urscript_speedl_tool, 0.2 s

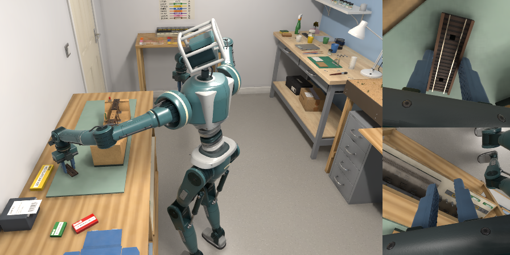R -59 843 1750, 1 100 0, 76 -1 -65, 22. L -622 1020 1203, 0 100 -1, 67 1 74, 35. Base. Camera 1047, 0 54 84, 100 0 0

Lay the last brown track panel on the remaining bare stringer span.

speedl(in_tool([0.000, 0.000, 0.000, 0.00, 0.00, 0.00]), a=5) # right
rq_move(204) # right
speedl(in_tool([0.005, 0.027, -0.113, 0.00, -0.01, 0.06]), a=5) # left
rq_move(193) # left
set_base([0.000, 0.000, 0.00])
